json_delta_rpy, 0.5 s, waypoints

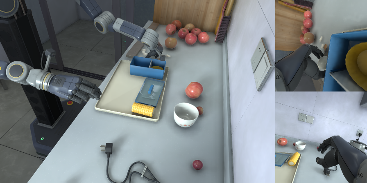R 480 -340 173, 64 30 -70, 77 -28 58, 20, tips 15 30 124, 23 64 125, 6 64 125, -10 40 66, -22 39 59. L 568 191 32, -42 28 -86, -55 -83 0, 50, tips 15 -14 125, 24 -79 125, 7 -80 126, -10 -40 66, -22 -39 59. Base. Camera 743 -773 624, -19 73 -66, 96 27 3

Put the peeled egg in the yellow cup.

{"right": {"position": {"x": -0.2, "y": 0.0, "z": 0.1}, "thumb": {"thumb_x": 0.1, "thumb_y": 0.2, "thumb_z": -0.2}, "index": {"index_x": 0.0, "index_y": 0.1, "index_z": 0.0}, "middle": {"middle_x": 0.0, "middle_y": -0.1, "middle_z": 0.2}, "ring": {"ring_x": 0.0, "ring_y": 0.0, "ring_z": 0.3}, "little": {"little_x": 0.3, "little_y": -0.4, "little_z": 0.0}}, "left": {"position": {"x": -0.2, "y": -0.2, "z": -2.5}, "rotation": {"roll": -0.1, "pitch": -0.1, "yaw": -0.1}, "grip": 0.40, "thumb": {"thumb_x": 0.0, "thumb_y": -6.5, "thumb_z": 0.0}, "index": {"index_x": 0.0, "index_y": 5.5, "index_z": 0.0}, "middle": {"middle_x": 0.0, "middle_y": 6.1, "middle_z": 0.0}, "ring": {"ring_x": -0.1, "ring_y": 0.0, "ring_z": -0.1}, "little": {"little_x": 0.8, "little_y": 0.0, "little_z": -0.6}}, "base": {"forward": -0.1, "left": 0.0, "turn_left": 0.0}}
